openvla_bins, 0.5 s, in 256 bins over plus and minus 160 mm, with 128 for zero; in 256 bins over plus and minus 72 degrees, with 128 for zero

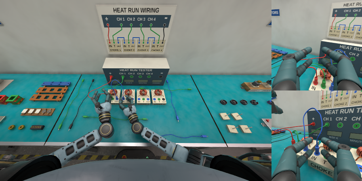R -82 62 649, -44 -72 55, 90 -35 26, 21, tips 19 -19 131, 19 19 131, -19 19 131, -19 -19 131. L -209 15 550, -31 -82 49, 95 -30 11, 24, tips 19 20 131, 19 -20 131, -19 -20 131, -19 20 131. Base. Head 0 53. Camera 630, 0 -60 -80

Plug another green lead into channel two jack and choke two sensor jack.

129 140 86 149 121 84 55 128 126 128 128 129 128 128 129 128 128 127 128 193 81 125 128 149 178 55 128 128 128 128 128 128 128 128 128 128 128 128 128 128 128 128 128
